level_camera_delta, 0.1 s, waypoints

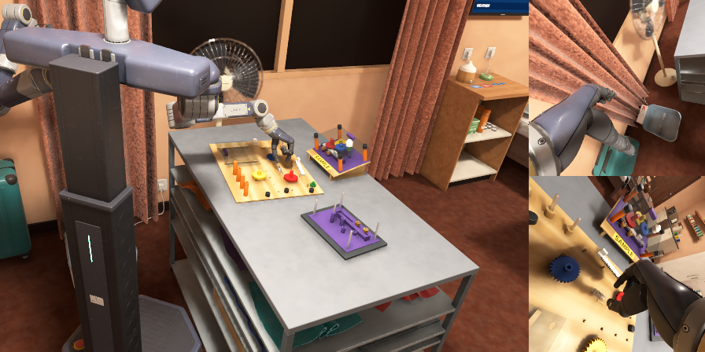R 159 860 1566, 8 97 -25, 96 0 29, 13, tips 15 27 125, 15 67 126, 6 43 74, -10 40 66, -21 39 59. L -734 600 1650, 0 100 0, -28 0 -96, 96, tips 15 12 123, 21 -106 124, 4 -106 125, -13 -107 122, -28 -104 102. Base. Camera 924, 5 52 86, 99 -10 0

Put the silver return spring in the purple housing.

R497501503500501500499t500500500i500500500m500500501r500500500l500500500 L500500500500500500500 B500500500
